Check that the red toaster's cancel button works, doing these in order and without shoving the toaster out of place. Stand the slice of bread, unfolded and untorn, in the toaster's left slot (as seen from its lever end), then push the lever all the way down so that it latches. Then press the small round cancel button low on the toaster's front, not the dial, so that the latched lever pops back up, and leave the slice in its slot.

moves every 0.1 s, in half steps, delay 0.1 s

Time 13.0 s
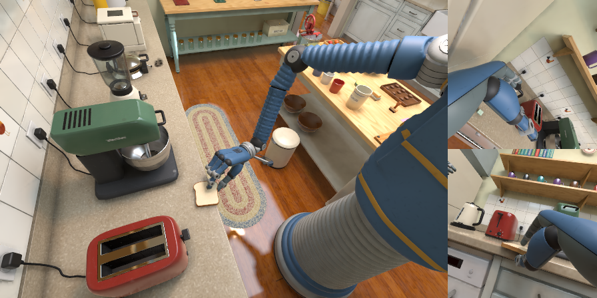C553 R503704355447554435444419480019t527543698i528607700m511570619r482565606e586608456 L545605209431520570564471571154t526517696i537333699m507332700r478331694e705540149

R499498504497500503500t500504499i500495499m500500497r500500497
Rt500501500i500499500m499500500r500499500
Ri500501500m500500501r500500501
R502496501m500500502r500500502
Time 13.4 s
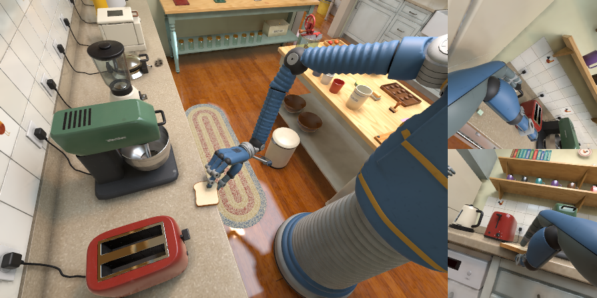C553 R502704356446551433446418481016t527545697i528603699m511570618r482565604e586609455 L545605209431520570564471571154t526517696i537333699m507332700r478331694e705540149

hold
hold
Rt500505500i500496500
hold
hold
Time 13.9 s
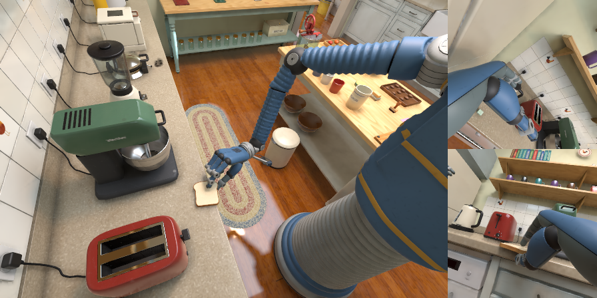C553 R502704356446551434446418481013t527548698i528603700m511570620r482565606e586609455 L545605209431520570564471571154t526517696i537333699m507332700r478331694e705540149

Rt499504500i500496500
hold
Rt500504500i501496500
Rt500504500i500496500
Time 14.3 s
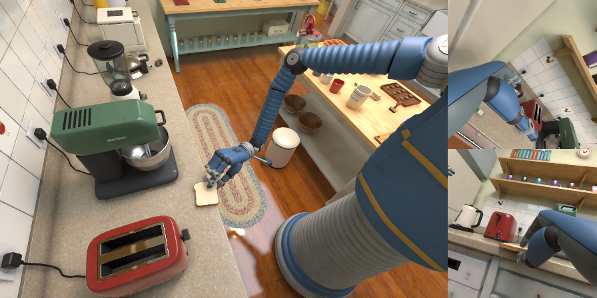C553 R502704356446551434446418481007t526552698i529599700m511570620r482565606e586609455 L545605209431520570564471571154t526517696i537333699m507332700r478331694e705540149

Rt500504500i500496500
Rt500504500i500496500
Rt500504500i501496500
Rt500504500i501495500
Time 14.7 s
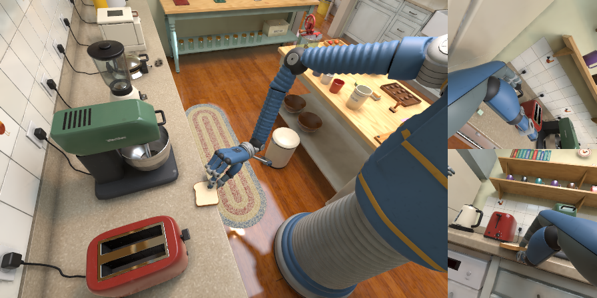C553 R502704356446551434446418481000t527556698i529594700m511570620r482565606e586609455 L545605209431520570564471571154t526517696i537333699m507332700r478331694e705540149

Rt500501500i500499500
Rt500503499i500497499m500500496r500500497
Rt500503499i500496499m500499495r500500495
R502488501m500499495r500500495
R502468501498502499500m500500495r500501496
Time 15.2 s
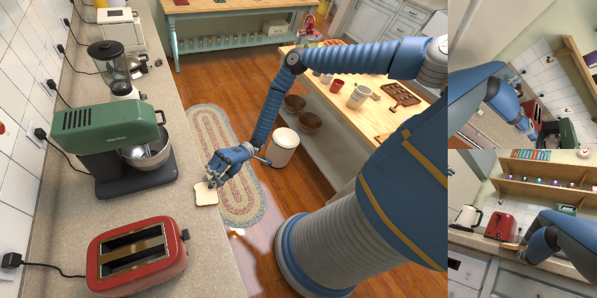C553 R502704356446551434446418481000t527559697i530591700m511570616r482565602e586608455 L545605209431520570564471571154t526517696i537333699m507332700r478331694e705540149

R503442499497506497500r500501497
R501418496496510494500m500501497r500501497
R501402492493514491500
R497394486490520488500t500502500e514454539
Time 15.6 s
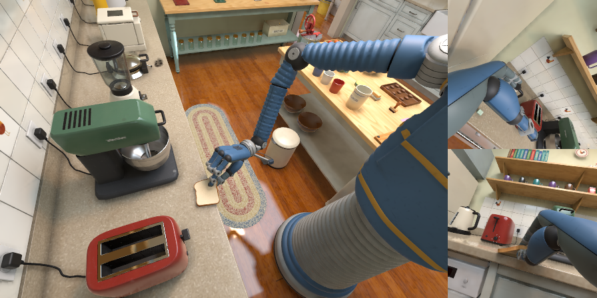C553 R502695356444552435443419485000t527559697i530590700m511570611r481566598e588601461 L545605210432520570564471571154t526517696i537333699m507332700r478331694e705540149

R494390476485524484500e511462529
R488388468482528481500e506470519
R485386465480532480500t500502499
R486388463480534480500
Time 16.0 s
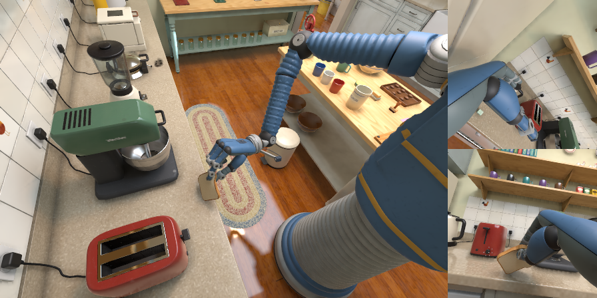C553 R500677352440553440434425501000t527560698i530590700m511571611r481566598e590595467 L545605210432520570564471571154t526517696i537333699m507332700r478331694e705540149

R486388463482534481500
R485388465482534481500t500502500m500500499
R485388465482534481500
R485390465482534479500e462482457
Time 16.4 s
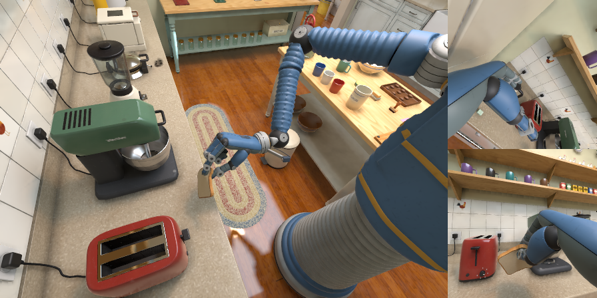C553 R497659347435554447427436524000t526560697i530590700m511571610r481566598e586590465 L545605209432520570564471571154t526517696i537333699m507332700r478331694e705540149

R484388462482536479500e456486446
R482390462482536479500i500498500
R480396456482536479500
R474402448482536479500
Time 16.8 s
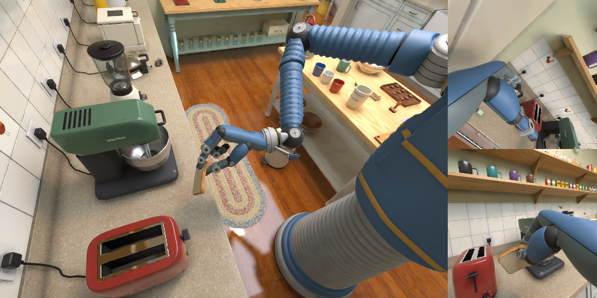C553 R493641341432558455427450546000t526561698i530590700m511571610r481566598e579586457 L545605209431520570564471571154t526517696i537333699m507332700r478331694e705540149

R466414437482536479500
R458426423484536479500m500499501r500500501e429490362
R449442411484536479500t500501500m500499502r500500502e432500341
R441458398483536481500i500499500m500500503r500500503e438506324
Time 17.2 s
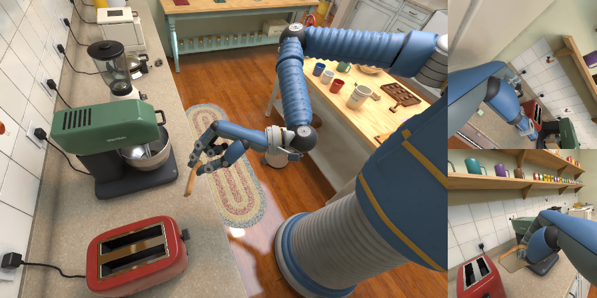C553 R487628331432563462432466565000t526560698i530589700m511570610r481566598e568583437 L545605209431520570564471571154t526517696i537333699m507332700r478331694e705540149

R436474388483536481500m500500504r500499503e446506313
R434486383483534481500r500499503e459510307
R434492383485532484500m500500503e472506307
R431494384485532484500r500500502e486506304
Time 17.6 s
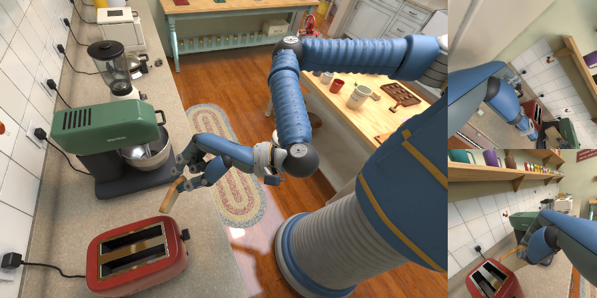C553 R477625314433568469442479579000t526560698i530590701m511570614r482565602e561584415 L545605209431520570564471571154t526517696i537333699m507332700r478331694e705540149

R434494389484530486500m500500502e498500306
R437494397486528486500e511498310
R443496405485526488500r500500501
R451496418488522491500m500500501
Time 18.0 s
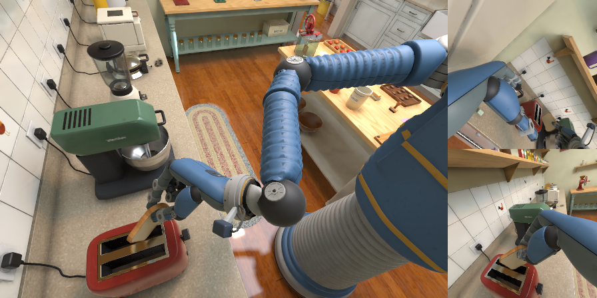C553 R464625293437574476458494590000t526560698i530590701m511570617r481565604e560583377 L545605209431520570564471571154t526517696i537333699m507332700r478331694e705539149

R457496429488520493500r500500501
R462496440489516494500
R466494447491514497500
R471496456492512497500
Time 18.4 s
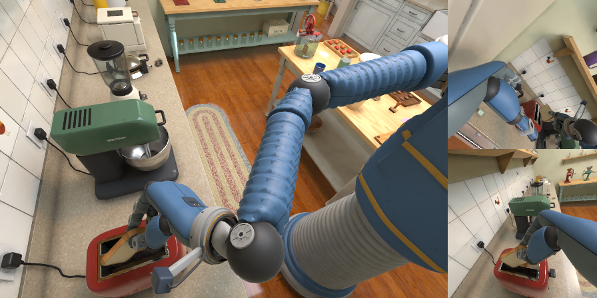C553 R457625281439576478468502595000t526560698i530590701m511570617r481565604e564579359 L545605209431520570564471571154t526517696i537333699m507332700r478331694e705539149

R484496473496510501500
hold
hold
hold
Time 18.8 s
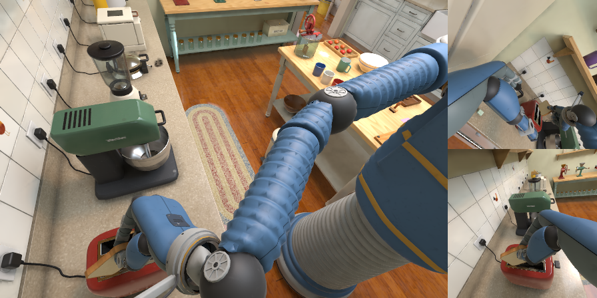C553 R453625274440578480474505596000t526560698i530590701m511570617r481565605e570576343 L546605209431520570564471571154t526517696i537333699m507332700r478331694e705539149

R500498511
hold
hold
hold
